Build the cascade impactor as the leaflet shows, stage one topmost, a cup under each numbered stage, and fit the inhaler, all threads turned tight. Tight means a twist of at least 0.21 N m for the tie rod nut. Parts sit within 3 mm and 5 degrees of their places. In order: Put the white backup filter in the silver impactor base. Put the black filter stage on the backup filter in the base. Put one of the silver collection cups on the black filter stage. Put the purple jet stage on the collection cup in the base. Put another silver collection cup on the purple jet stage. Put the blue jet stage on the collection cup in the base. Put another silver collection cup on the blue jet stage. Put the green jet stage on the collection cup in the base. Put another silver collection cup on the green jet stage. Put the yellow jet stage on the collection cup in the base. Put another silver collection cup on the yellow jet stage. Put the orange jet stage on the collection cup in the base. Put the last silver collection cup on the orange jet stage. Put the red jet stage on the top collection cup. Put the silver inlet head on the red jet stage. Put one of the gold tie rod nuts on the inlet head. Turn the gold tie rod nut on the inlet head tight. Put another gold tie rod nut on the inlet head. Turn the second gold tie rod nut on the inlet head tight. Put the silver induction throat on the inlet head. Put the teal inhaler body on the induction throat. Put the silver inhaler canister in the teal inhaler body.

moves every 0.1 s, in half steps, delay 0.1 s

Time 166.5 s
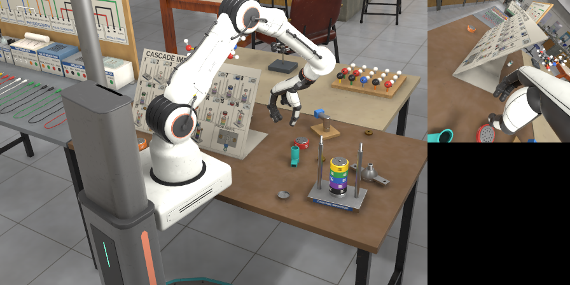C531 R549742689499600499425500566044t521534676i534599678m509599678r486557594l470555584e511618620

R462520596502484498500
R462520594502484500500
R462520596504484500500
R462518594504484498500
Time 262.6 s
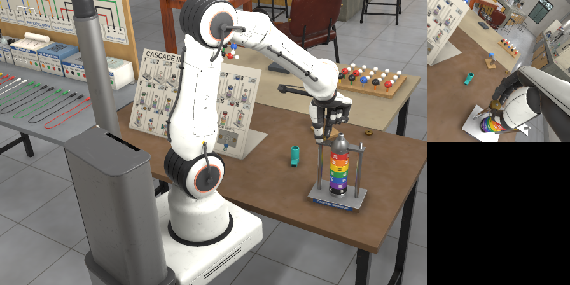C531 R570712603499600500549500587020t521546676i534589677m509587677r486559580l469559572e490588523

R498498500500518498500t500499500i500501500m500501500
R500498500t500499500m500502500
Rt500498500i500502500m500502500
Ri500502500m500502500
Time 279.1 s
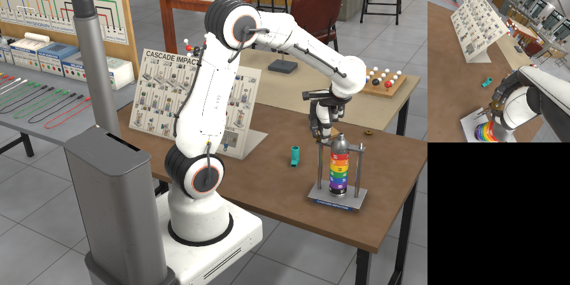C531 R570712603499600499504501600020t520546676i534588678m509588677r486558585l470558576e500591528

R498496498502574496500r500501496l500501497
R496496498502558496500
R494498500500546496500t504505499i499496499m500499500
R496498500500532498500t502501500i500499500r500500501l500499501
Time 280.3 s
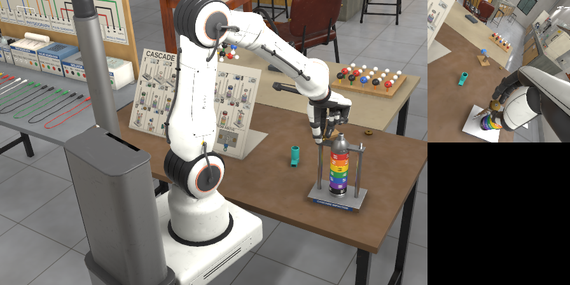C531 R570712603501600500550500587026t519543676i534591678m509590677r486558583l469558575e489588523

R502498500500446500500t501498500
R502500500500438502500l500500504
R502500498500426502500t502498501i499500500m500501501r500500503l500500504
R500500498500418502500i499500500l500499502
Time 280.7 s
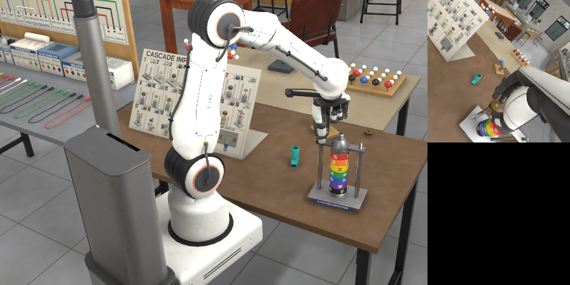C531 R570712603501600500504500600029t520541676i534592678m509591677r486557587l469558579e499590527

R500500498500414502500r500500503l500500502
R502500498500414502500t501502500i500498500m500499500r499500506l501498505
R502500498500428504500t501504499m500498499r499500505l501498504
R500502500498444504500t500502500m500499500l501498503
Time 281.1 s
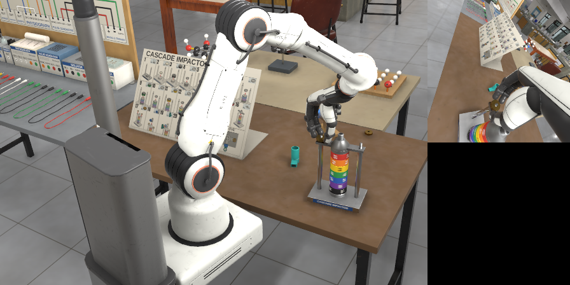C531 R571712603502600501445500584028t521542677i534591678m509591678r486557593l470556584e513597534

R500502500498456504500m500499500r500500501
R498502498498460502500
R500502498498472502500
hold
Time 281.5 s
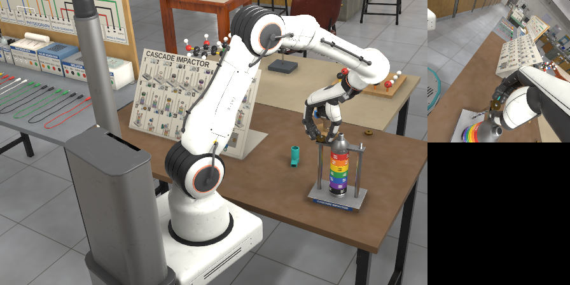C531 R571712604501600501424500565026t521543677i534591678m509590678r486557594l470555585e519601539

hold
Rt500501500i500499500m500499500
Rt500505500m500495500
hold
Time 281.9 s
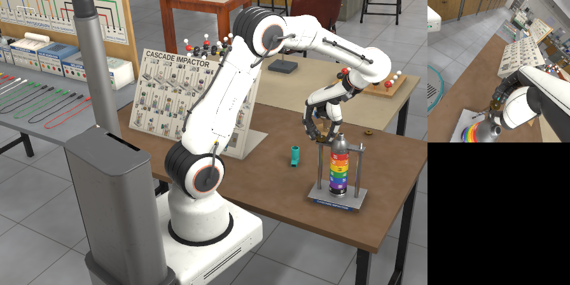C531 R571712604501600500423501564025t522544677i534591679m509589678r486557594l470555585e520602540

Rt500505500m500495500
Rt500506498i499494499m500498499r500500499
Rt502519494i498488497m500492496r500501496l500501497
Rt503530488i497483494m499486493r500500496l501501496
Rr500500496
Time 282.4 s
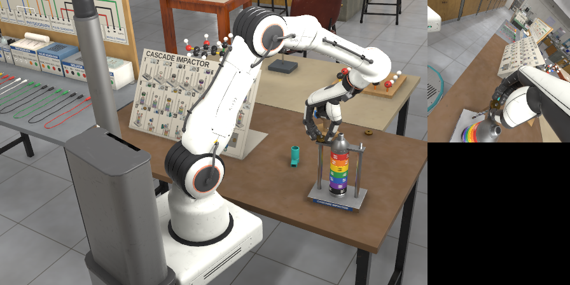C531 R571713604500600500423501564018t521548676i534589678m509586677r486557590l470556581e520602540

Rt503530489i497482494m499486494r500500496l501501496
Rt504533487i497481494m500485493r500500496
Rt504534487i497480494m500484493r500501496l501501497
Rt504533487i497481494m500485493r500501496l500501497
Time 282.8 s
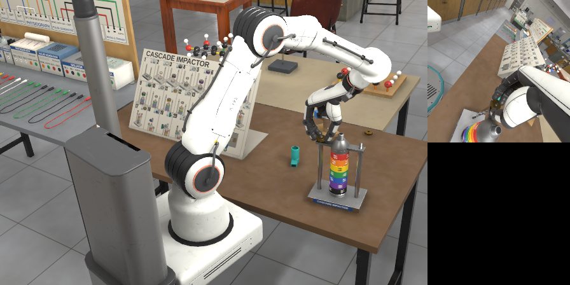C531 R571713604500600500423500564017t521548676i534589678m509586677r486557586l470557578e520602540

R496500498500522500500t504532488i497482494m499485494r500501496l500501497
R496500496500550500500t503530488i497483494m499486494r500501496l500501497
R496500496502564500500t505529490i497484495m499487495r500501497l500501497
R498500498502570498500t507527490i497485495r499501497
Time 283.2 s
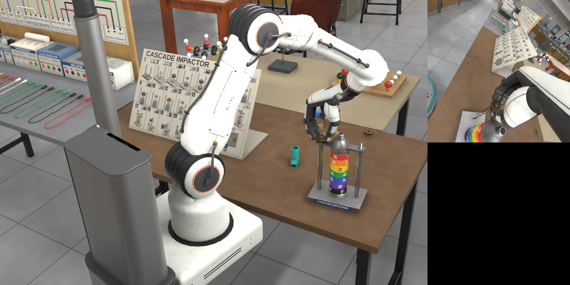C531 R571713603500600499445500584017t516548676i534587678m509587678r486558582l469558574e515598535

R498500498502570498500t510526491i497487496r499502498l500501498
R496498496502566498500t511524492m500488495
R494498496502544498500t513523493i497488496m500492496r500502499
R494498498502518498500t514521494m500494497
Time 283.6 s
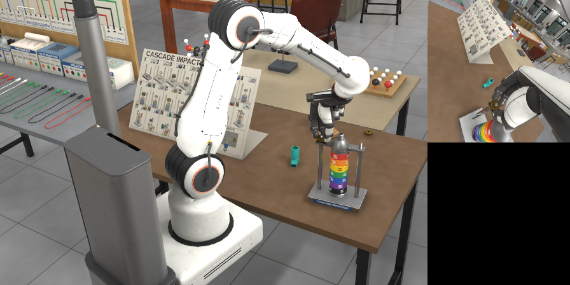C531 R571713603500600500487500599015t514549675i535588678m509583677r486560580l469560572e504592529

Rt514520494i497488496
R494498498500502500500t515519494
hold
Rt515519494
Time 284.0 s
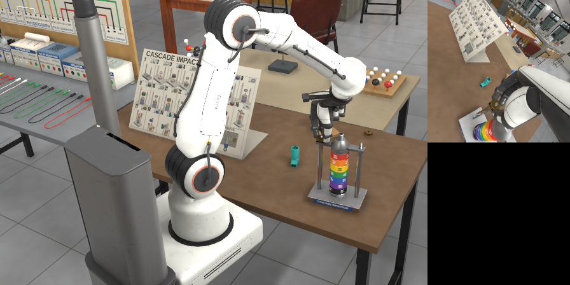C531 R571713603500600500488500599016t515549675i535588678m508584677r486561579l469560572e504592529

R494498498500502500500
R494498498500516500500t515520494i497487496
R494498500500534500500
R494498500500542500500t516521494i497486496
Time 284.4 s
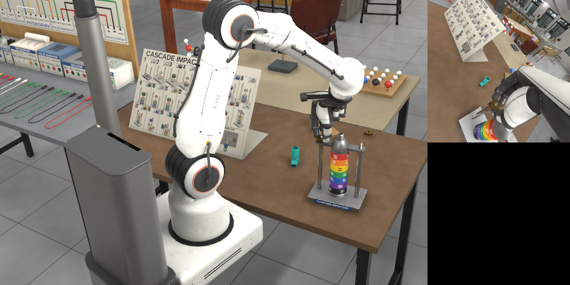C531 R571713603500600500500500600016t516549676i535588678m508583677r486561579l469560572e501591528

R494498500500542500500
R494498500500530500500
Rt516520494i496487496m500496499
Rt516518495
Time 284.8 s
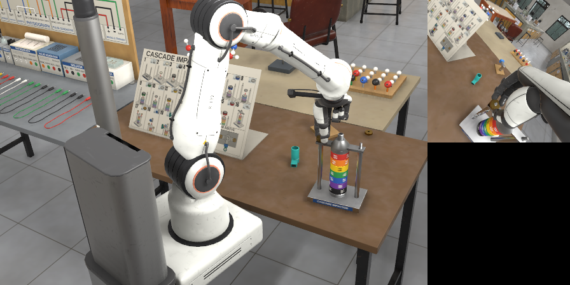C531 R571713603500600500519500598016t516549676i535589678m508583676r486561579l469560572e497590526

Rt515517495i496488496m500497499
Rt513514496i497489497
R494498500t506506499i499495499m500499500
R494496500t500500499i501500500m500501500
Rt500499500i500501500
Rt501499500i500502500m500502500
